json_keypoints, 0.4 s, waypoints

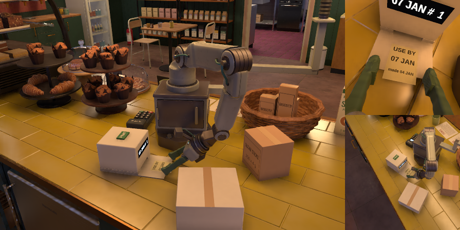R 223 -16 26, -7 -77 -64, -100 9 0, 77. Camera 1074 152 614, -89 -16 -43, -16 99 -3
{"arm": {"points": [231.4, 75.7, 102.4, 271.8, -20.4, 25.7, 175.1, -11.9, 25.6]}}

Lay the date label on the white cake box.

{"arm": {"points": [231.9, 83.6, 102.8, 272.4, -12.3, 25.8, 175.8, -3.7, 25.4]}}
